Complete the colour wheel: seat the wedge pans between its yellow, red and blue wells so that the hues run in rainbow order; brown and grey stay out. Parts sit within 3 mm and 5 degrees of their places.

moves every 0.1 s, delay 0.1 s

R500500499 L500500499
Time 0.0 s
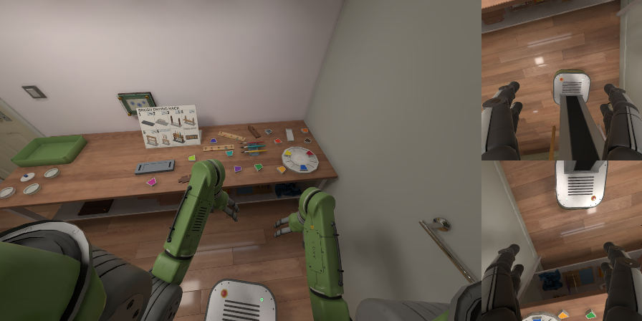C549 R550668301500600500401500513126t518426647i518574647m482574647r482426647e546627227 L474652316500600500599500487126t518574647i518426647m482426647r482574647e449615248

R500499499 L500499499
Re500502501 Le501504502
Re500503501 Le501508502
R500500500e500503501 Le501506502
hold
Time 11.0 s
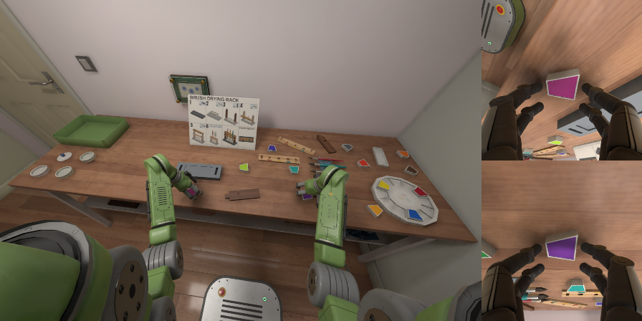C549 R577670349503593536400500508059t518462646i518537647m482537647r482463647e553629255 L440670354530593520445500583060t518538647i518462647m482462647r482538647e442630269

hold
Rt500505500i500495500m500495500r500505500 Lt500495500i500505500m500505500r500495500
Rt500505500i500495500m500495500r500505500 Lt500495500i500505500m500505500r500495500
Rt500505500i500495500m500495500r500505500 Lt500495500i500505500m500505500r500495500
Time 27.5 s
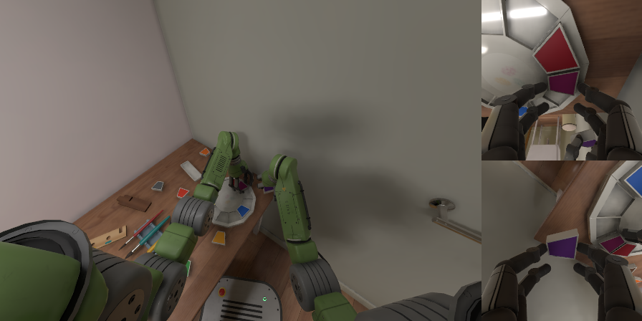C549 R528655351498593538400500495043t518471647i518530647m482527646r482474646e542628257 L500665355527593476568500574048t518532647i518468647m482471646r482529646e463613296

R466500497489488499500 L464477495502488502500i500494500
R466500495489487498500 L454483493502485503500t500504499m500493500r500507500
R470501493489488498500 L450489493501483504500
R478501494491490498500 L449494493501481504500
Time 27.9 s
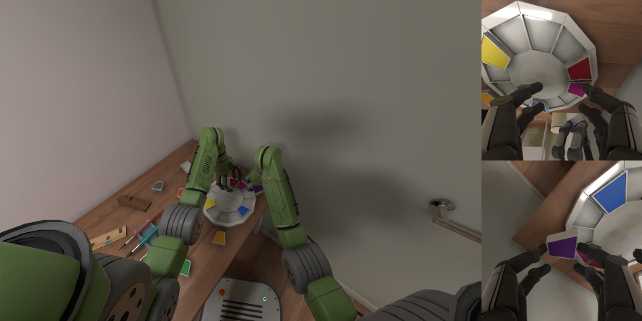C549 R514656349495597522403500478043t518471647i518530647m482527646r482474646e538623265 L484657353528595484552499585060t518538647i518463647m482463646r482537646e456612289

R487500496494490498500 L449497493501481504500
R494499497497476499500 L449499493501482505500
R500499498499461500500 L448500494500481505500
R502500499500455501500 L447501494500481505500
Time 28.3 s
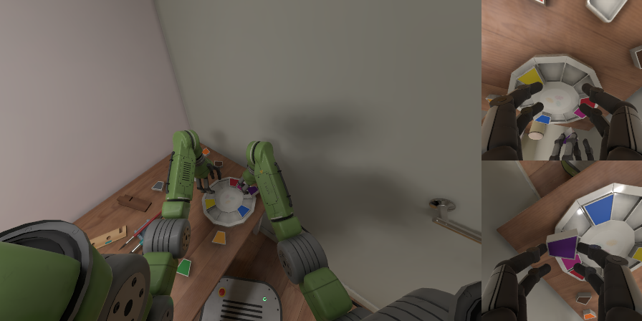C549 R509656348493599512414500450043t518471647i518530647m482527646r482474646e535618270 L462655351525597494526500597060t518538646i518462647m482462646r482538646e449614281

R501500500500454500500 L446501494500481505500
R501499500500453500500 L445501493500481505500
R501499500500453500500 L446501493500482505500
R501499500500453500500 L450501494499482505500
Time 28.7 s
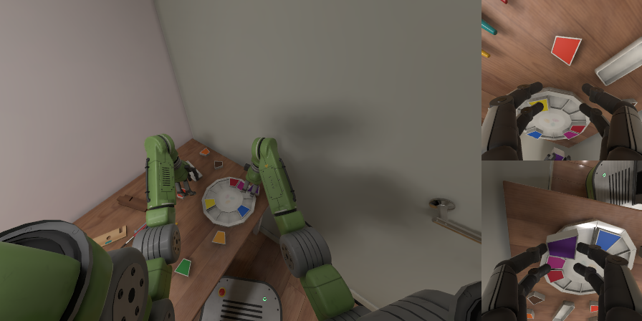C549 R509656348487599504467499406043t518471647i518530647m482527646r482474646e536614272 L438656349520598501497500600060t518538646i518462647m482462646r482538646e443615276

R501499500501453500500 L456500495499482505500
R500499500501453500500 L469500495500485504500
R500499499500453500500 L481500496500487503500
R500498499500453500500e496479511 L491499498499479502500
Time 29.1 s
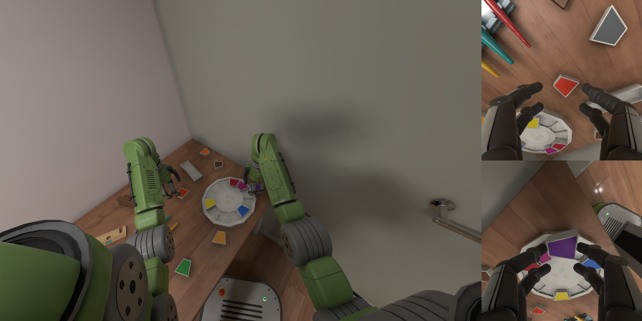C549 R509656348487599495537500407043t518471647i518530647m482527646r482474646e536608277 L421656347514599504472500596060t518538646i518462647m482462646r482538646e438616275

R501499499500453500500 L497499499499468501500
R501499500501453500500e495486510 L501499499500463500500
R500500499501453500500e494496509 L502500498500463500500e501509498
R500499499500453500500e493500508 L502499498500463500500e502501498
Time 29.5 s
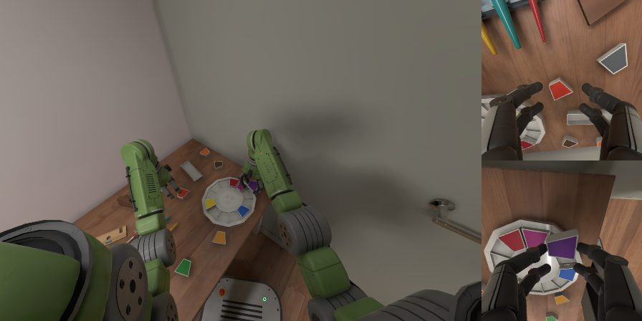C549 R509656348494599488589500455043t518471647i518530647m482527646r482474646e534599281 L419656347510599509431500572060t518538646i518462647m482462646r482538646e439620274

R500498499500457500500 L500498499501465500500
R498499497498472500500 L495498499502475500500
R496499494496487500500 L488499500504486499500
R494500492493491500500 L478498501507489498500
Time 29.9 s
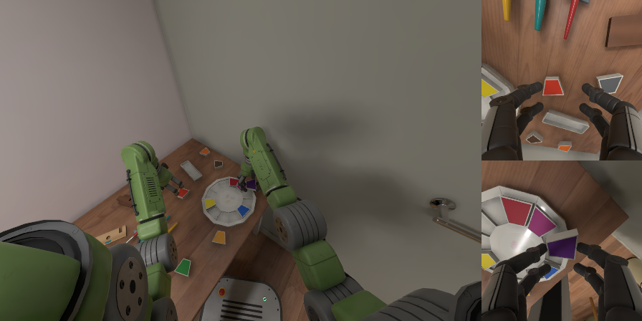C549 R508656347502599484600499505043t518471647i518530647m482527646r482474646e531597283 L417656347506599515407500536060t518538646i518462647m482462646r482538646e440622271

R493502492490491499500 L471497502509488497500
R494505495489490498500 L470497500510486498500
R495507498489490498500e493493513 L473498498509486498500e493519496
R497508499491491498500 L480498497508489499500
